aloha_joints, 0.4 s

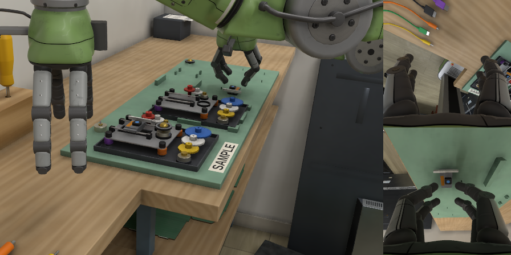R joints -9 -13 27 105 83 164 100, 407 -235 52, 2 -34 -94, 100 7 0, 32, tips 18 -24 146, 18 23 147, -18 24 147, -18 -23 147. L joints 30 -18 84 49 115 154 -155, 435 403 143, 0 0 -100, 51 -86 0, 126, tips 18 74 147, 18 -74 147, -18 -74 147, -18 74 147. Torso joints 747. Base. Camera 120 814 374, 32 -86 -40, -92 -38 6
[0.529, -0.312, 1.468, 0.851, 2.005, 2.689, -2.701, 1.00, 0.018, 0.074, 0.147, 0.018, -0.074, 0.147, -0.018, -0.074, 0.147, -0.018, 0.074, 0.147, -0.150, -0.231, 0.474, 1.825, 1.445, 2.862, 1.739, 0.25, 0.018, -0.024, 0.146, 0.018, 0.023, 0.147, -0.018, 0.024, 0.147, -0.018, -0.023, 0.147, 0.747, 0.000, 0.000, 0.000]

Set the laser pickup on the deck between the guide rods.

[0.528, -0.311, 1.468, 0.851, 2.005, 2.689, -2.701, 1.00, 0.018, 0.074, 0.147, 0.018, -0.074, 0.147, -0.018, -0.074, 0.147, -0.018, 0.074, 0.147, -0.150, -0.217, 0.437, 1.840, 1.469, 2.842, 1.759, 0.25, 0.018, -0.024, 0.146, 0.018, 0.024, 0.147, -0.018, 0.024, 0.147, -0.018, -0.024, 0.147, 0.747, 0.000, 0.000, 0.000]
